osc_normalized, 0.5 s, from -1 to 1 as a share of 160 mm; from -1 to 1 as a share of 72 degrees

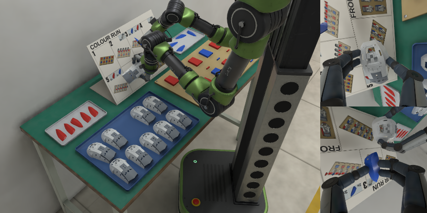R 456 -233 203, 70 25 -67, 8 90 42, 17, tips 0 -17 129, 12 17 130, -12 17 130. L 459 -150 127, 45 -56 -69, -37 59 -72, 54, tips 0 35 144, 12 -36 146, -12 -36 146. Base. Camera 292 1016 1050, 4 -71 -70, -100 -6 0

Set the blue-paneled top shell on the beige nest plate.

[-0.289, 0.031, -0.107, 0.092, 0.147, 0.142, 0.77, 0.000, 0.000, 0.000, 0.000, 0.000, 0.000, 0.000, 0.000, 0.000, -0.200, -0.082, -0.038, 0.202, -0.352, -0.491, 0.38, 0.000, 0.000, 0.000, 0.000, 0.000, 0.000, 0.000, 0.000, 0.000, 0.000, 0.000, 0.000]
